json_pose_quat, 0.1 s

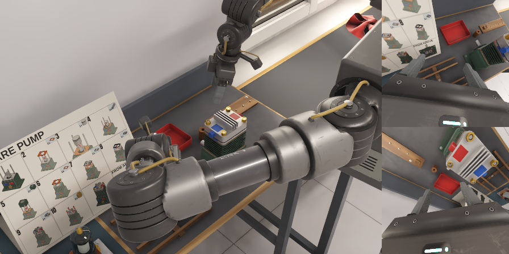R 518 7 256, 18 8 -98, -62 78 -5, 70. L 519 279 196, 48 -46 -75, -69 -72 0, 94. Camera -102 934 1128, 45 -59 -67, -79 -61 0
{"right": {"position": [0.518, 0.007, 0.256], "rotation": [0.101, -0.330, 0.939, 0.007], "gripper": 0.070}, "left": {"position": [0.519, 0.279, 0.196], "rotation": [0.134, 0.867, -0.349, 0.329], "gripper": 0.094}}

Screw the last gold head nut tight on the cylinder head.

{"right": {"position": [0.528, -0.029, 0.264], "rotation": [0.141, -0.328, 0.934, 0.011]}, "left": {"position": [0.519, 0.280, 0.196]}}
